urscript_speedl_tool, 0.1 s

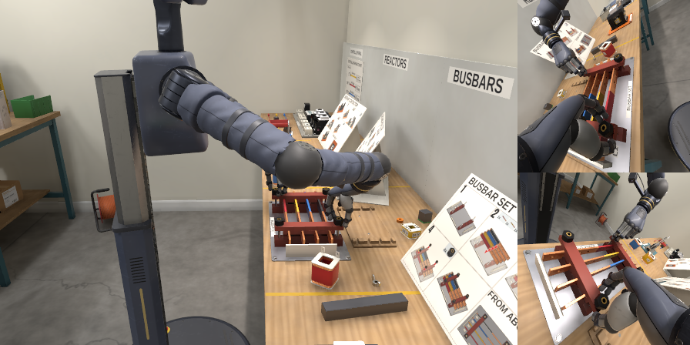R 229 525 984, 0 100 0, -53 0 85, 39, tips 15 20 124, 23 74 125, 6 74 125, -10 40 66, -22 39 59. L 51 526 1208, -1 100 0, -57 0 82, 40, tips 15 -19 124, 23 -74 125, 6 -74 125, -10 -40 66, -22 -39 59. Base. Camera 1464, 0 36 93, 100 1 0

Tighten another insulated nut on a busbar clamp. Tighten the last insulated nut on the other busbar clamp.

speedl(in_tool([0.003, 0.004, 0.004, -0.02, -0.02, -1.87]), a=5) # right
rq_move(150) # right
set_thumb([0.000, 0.000, 0.000]) # right
set_index([0.000, 0.000, 0.000]) # right
set_middle([0.000, 0.000, 0.000]) # right
set_ring([0.000, 0.000, 0.000]) # right
set_little([0.000, 0.000, 0.000]) # right
speedl(in_tool([0.003, 0.006, 0.000, 0.01, 0.01, -1.89]), a=5) # left
rq_move(150) # left
set_thumb([0.000, 0.000, 0.000]) # left
set_index([0.000, 0.000, 0.000]) # left
set_middle([0.000, 0.000, 0.000]) # left
set_ring([0.000, 0.000, 0.000]) # left
set_little([0.000, 0.000, 0.000]) # left
set_base([0.000, 0.000, 0.00])
